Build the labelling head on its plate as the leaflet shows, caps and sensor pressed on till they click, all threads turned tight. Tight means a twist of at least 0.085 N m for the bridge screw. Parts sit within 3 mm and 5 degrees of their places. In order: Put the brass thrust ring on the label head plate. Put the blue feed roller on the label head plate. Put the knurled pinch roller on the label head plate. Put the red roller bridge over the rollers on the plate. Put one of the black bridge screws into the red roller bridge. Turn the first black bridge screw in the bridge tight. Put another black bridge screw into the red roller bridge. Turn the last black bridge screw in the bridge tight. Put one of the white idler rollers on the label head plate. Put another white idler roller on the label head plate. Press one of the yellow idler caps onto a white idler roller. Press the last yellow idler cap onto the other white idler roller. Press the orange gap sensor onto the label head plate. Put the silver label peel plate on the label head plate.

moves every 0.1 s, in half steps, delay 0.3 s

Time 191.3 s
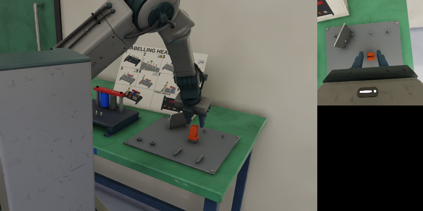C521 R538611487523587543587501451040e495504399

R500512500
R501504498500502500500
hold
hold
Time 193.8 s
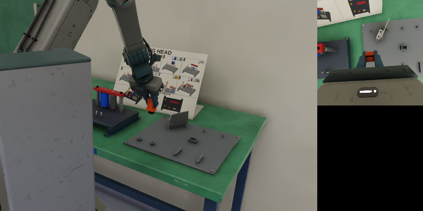C521 R493596503524587543587500450021e462483416

R398500537
R398502535e472504531
R398504537
R398506535
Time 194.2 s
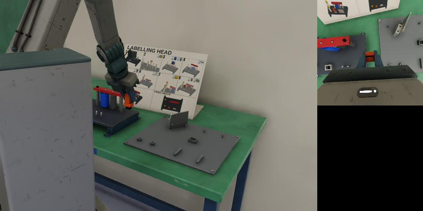C521 R475596509524587543587500450021e453482422

R398508535
R400510536
R407510535
R418514529
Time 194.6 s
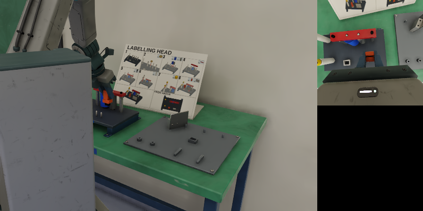C521 R453597516524587542587500450021e447483429

R442518519
R467520510
R488516503
R497510501
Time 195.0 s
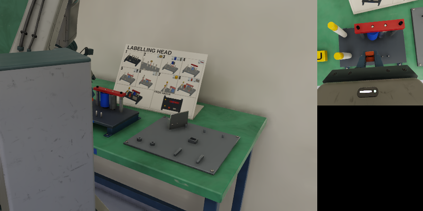C521 R432600524525587542587499450021e441488440

hold
hold
hold
R498508499
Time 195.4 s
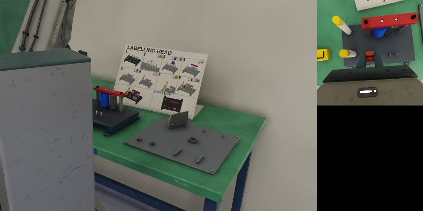C521 R430603525525587542587499450021e440489442

R498516499e504508510
R500516500e506510511
R500512500500502500500
R500510500
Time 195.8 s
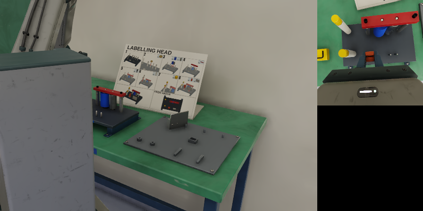C521 R429605525525587542587499450021e440490443

R500512500
R500512500
R500512500
R500508500
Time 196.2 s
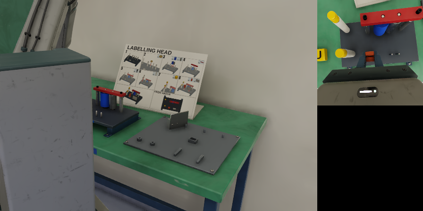C521 R429607525525587542586499450021e441491445

hold
hold
R500508500
R500514500
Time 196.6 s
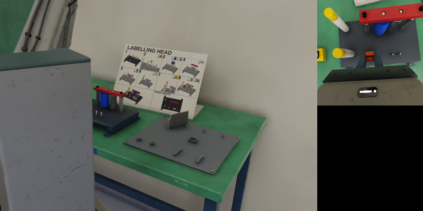C521 R429609525525587542586499450021e440492446

R500518500
R500522500
hold
hold
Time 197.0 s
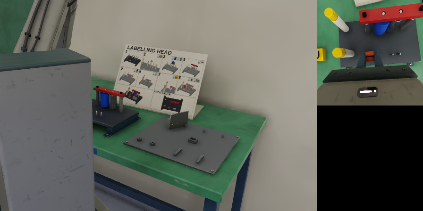C521 R429609525525587542586499450021e440492447

R500514500
R500506500
R500500500
R500496500
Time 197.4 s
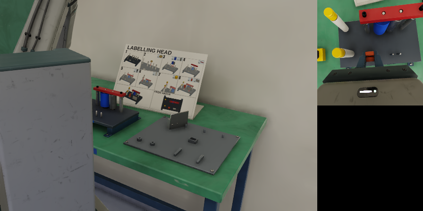C521 R429609525525587542586499450021e440492447

R500494500
hold
hold
R500494500500500500513
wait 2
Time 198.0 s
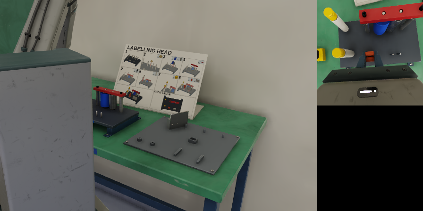C521 R429609525525587542586499450021e440492446

hold
R500490500
R501470498
R501442498
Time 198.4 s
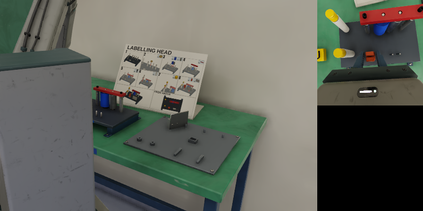C521 R429608525525587542586499450034e440491446

R504418500
R529420497500504500500
R571444491498510499500e524480454
R603472487497514501500e533488464
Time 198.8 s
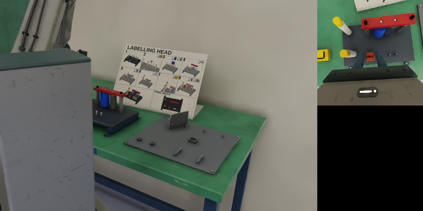C521 R430597525525587542586500450034e440487439

R615490485499516502500e533494473
R615498485500516500500e530498480
R615504484501516498500e531502487
R617506486501518498500
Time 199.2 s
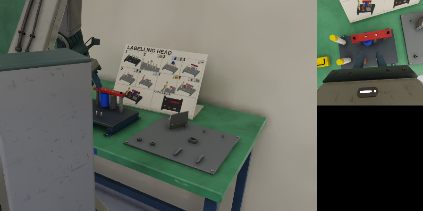C521 R448589523528587539582500442034e445484430

R615508484500518500500
R613510485500518500500
R615514485500518500500
R615516485500518500500
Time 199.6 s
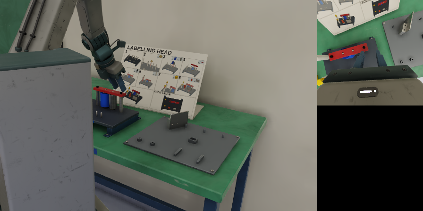C521 R469590520533587536575500434034e450484429

R615518485501518498500
R611522484501518498500
R611526484500518500500
R604530485500516500500
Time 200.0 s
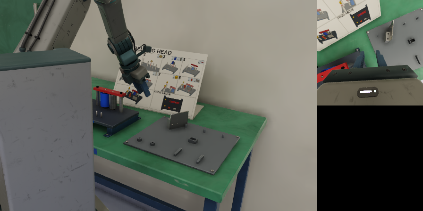C521 R493593517537587532566500425034e459487429

R592536487501514498500e548534509
R567536491501510498500e538530512
R539530495500506500500
R516520498
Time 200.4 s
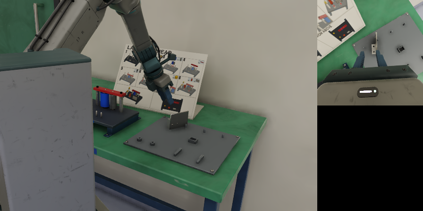C521 R518600513541587526555499416034e471495431

hold
hold
hold
hold
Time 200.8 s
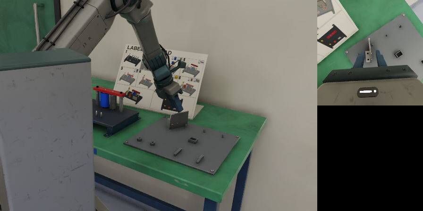C521 R523605512542587525553499415034e474498433

R500514500500500500487
R500528500
R499536502
R499536502
R500528500
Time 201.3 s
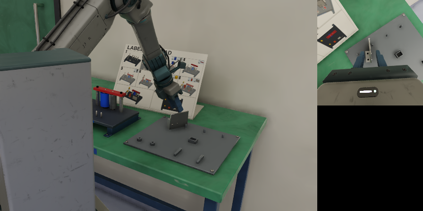C521 R523606512542587525553499415033e474498434

R501518498
hold
hold
R500500500
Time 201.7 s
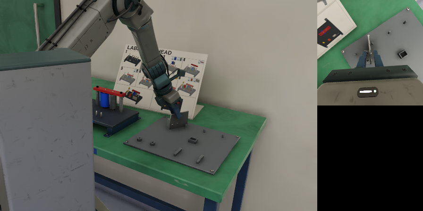C521 R523613513542587525553499415021e475501438

hold
R500500500500500500479
hold
hold
hold
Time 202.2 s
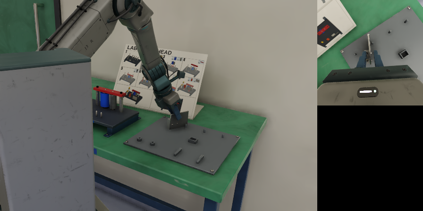C521 R523614512542587525553499415017e475501438

R500496500
R498480499500502500500
R492462499500508500500
R466446499500518500500
R439440500501526498500
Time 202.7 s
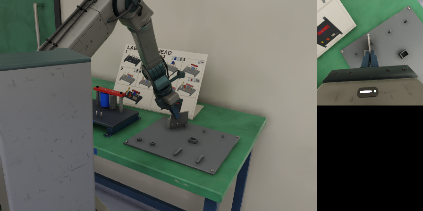C521 R523614512542587525553499415004e475501438

R417446502501532498500
R407458500500536500500
R405468499500536500500
R403474498500536500500
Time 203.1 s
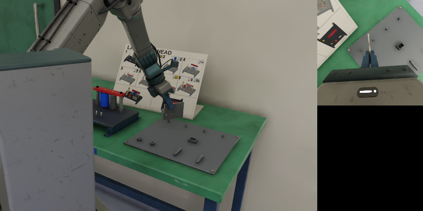C521 R512601512546587518537499407004e465494436

R403478498500538500500e459494515
R405484499499538502500
R407486500499538502500
R405488499500538500500
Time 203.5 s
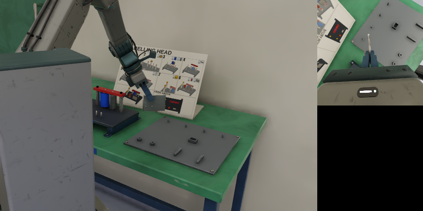C521 R492595512550587505511499401004e454491439

R403490498500538500500
R400494499500536500500
R398496500500536500500
R396500500500536500500
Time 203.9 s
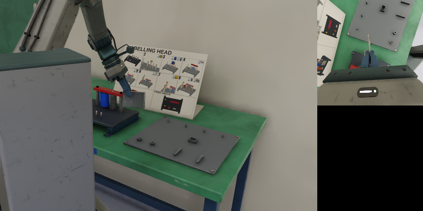C521 R475593512549587493487499401004e448491442

R400504499500534500500
R413510500498528499500
R439516500500518500500
R465520500499510502500
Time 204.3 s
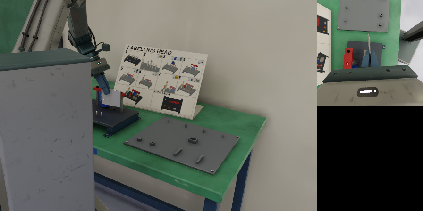C521 R451593512546586479459499409004e438494450

R486514498499506502500
R496510498
hold
hold
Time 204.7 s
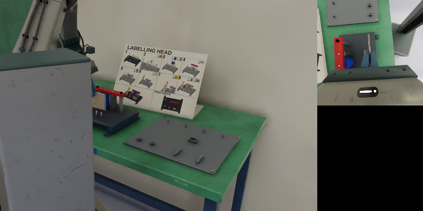C521 R442596512544586474451499413004e435497454

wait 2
R503500499
R505502498e509500499
R508502497
R508502497
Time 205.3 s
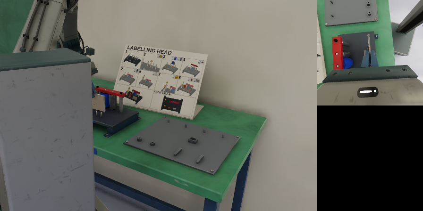C521 R442597512543586474450499413004e435498454

R506500496
R506500496
R506500496
R506502496
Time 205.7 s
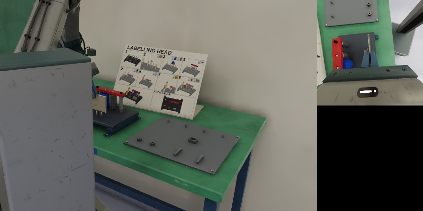C521 R444597511543586474450499413004e436497454

R506502496
R508500497
R508500497
R507500494
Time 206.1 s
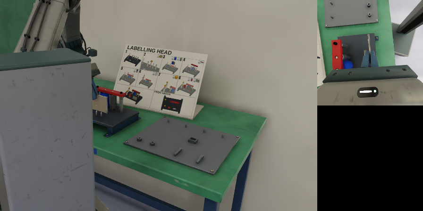C521 R445598510543586474450499413004e437497454

R507502494
R506502496
R505504498
R503508499
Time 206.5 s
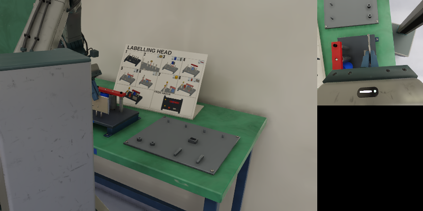C521 R446598509543586474450499413004e437497453

R500512500
R500514500
R500520500
R500524500
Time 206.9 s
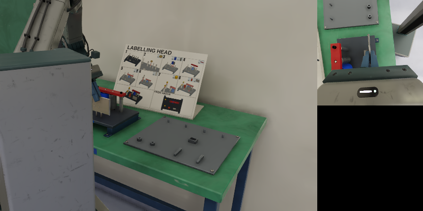C521 R448599509543586474450499413004e437497454

R500524500
R500518500
R500510500
hold
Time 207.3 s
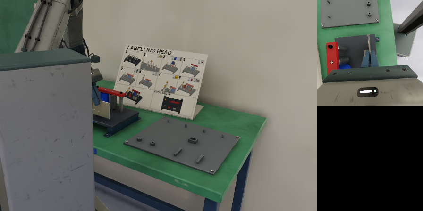C521 R448603509543586474450499413004e437499455

hold
R500502500500500500537
hold
hold
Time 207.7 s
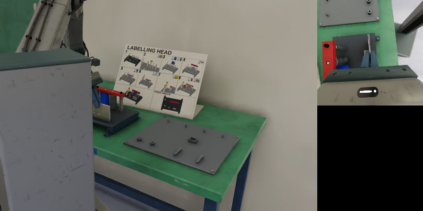C521 R448605509543586474450499413004e437500456

hold
R500490500
R500470500
R499444497
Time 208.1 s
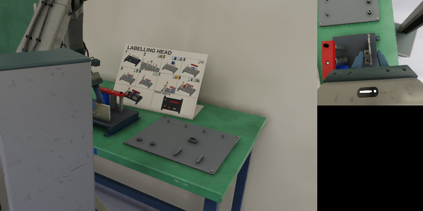C521 R448606509543586474450499413041e437500456

R499422493
R497408481
R495404465e497452436
R494412452e496452431
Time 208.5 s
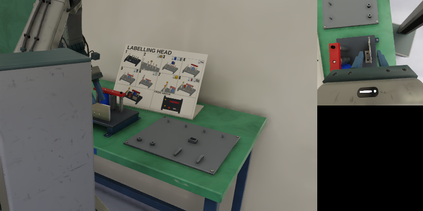C521 R448595508543586474450499413041e437495451

R494428443
R492452451
R494478463
R498496480
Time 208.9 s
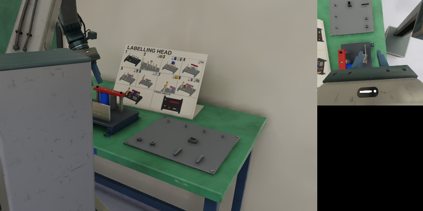C521 R446577499543586474450499413041e435485437

hold
hold
hold
hold
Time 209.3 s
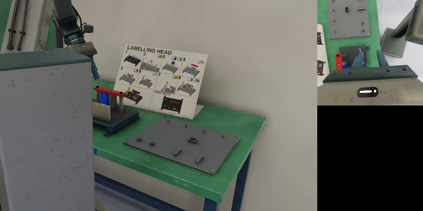C521 R446575494543586474450499413041e434482432

hold
hold
hold
hold
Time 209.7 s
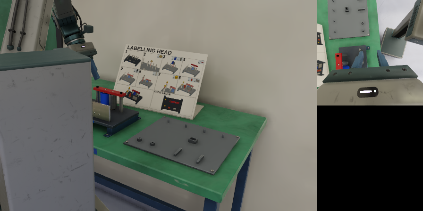C521 R446575494543586474450499413041e434482432

hold
hold
hold
hold
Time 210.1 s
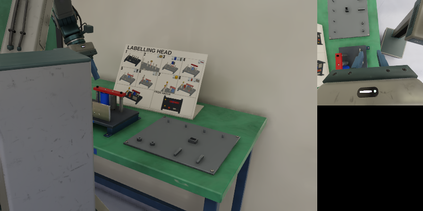C521 R446575494543586474450499413041e434482432

done
